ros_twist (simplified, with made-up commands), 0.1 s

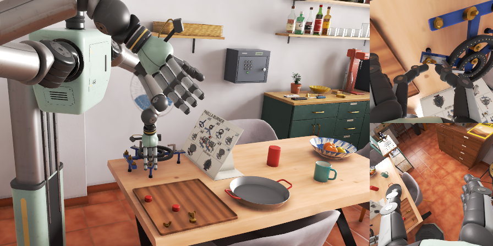R 497 -411 641, 79 9 -60, -4 -98 -19, 126, tips 0 -75 145, 23 74 147, 0 74 147, -23 74 147. L 258 382 119, 1 24 -97, -20 95 24, 12, tips 0 17 144, 23 -101 130, 0 -13 145, -23 -99 133. Base. Camera 538 -1171 789, -7 95 -29, 99 10 6

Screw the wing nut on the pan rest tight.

right_twist: {linear: {x: 0.000, y: 0.000, z: 0.000}, angular: {x: 0.00, y: 0.00, z: 0.00}}
right_gripper: {position: 0.126}
right_thumb: {thumb_x: 0.000, thumb_y: 0.000, thumb_z: 0.000}
right_index: {index_x: 0.000, index_y: 0.000, index_z: 0.000}
right_middle: {middle_x: 0.000, middle_y: 0.000, middle_z: 0.000}
right_ring: {ring_x: 0.000, ring_y: 0.000, ring_z: 0.000}
left_twist: {linear: {x: -0.004, y: 0.004, z: 0.008}, angular: {x: -0.01, y: -0.50, z: 1.98}}
left_gripper: {position: 0.001}
left_thumb: {thumb_x: 0.000, thumb_y: -0.075, thumb_z: -0.028}
left_index: {index_x: 0.000, index_y: 0.023, index_z: 0.020}
left_middle: {middle_x: 0.000, middle_y: 0.125, middle_z: -0.046}
left_ring: {ring_x: 0.000, ring_y: 0.018, ring_z: 0.017}
cmd_vel: {linear: {x: 0.000, y: 0.000}, angular: {z: 0.00}}
